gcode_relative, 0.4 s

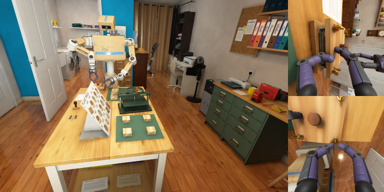R 260 -234 907, -1 0 -100, -15 -99 0, 9, tips 0 -13 146, 0 12 146. L 344 -134 869, 2 -93 -38, -1 -38 93, 0, tips 0 2 147, 0 -11 108. Base. Camera 1986 -213 1464, -85 32 -41, 33 94 5

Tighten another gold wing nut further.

T1 G91 G1 X-0.3 Y0.4 Z-2.4 A0.3 B-0.2 C25.2 S9.9
